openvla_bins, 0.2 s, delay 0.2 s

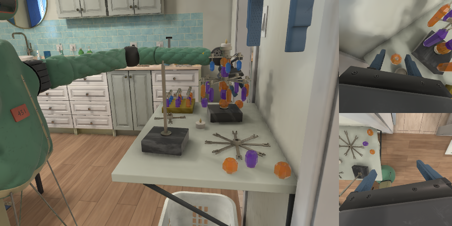R 146 -105 353, 3 95 32, 9 32 -94, 110. L 315 -91 1099, 37 86 -36, -87 18 -46, 54. Base. Camera 345, -4 -95 -32

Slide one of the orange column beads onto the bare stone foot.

128 128 128 128 128 128 255 128 128 128 127 130 128 125 128 128 128
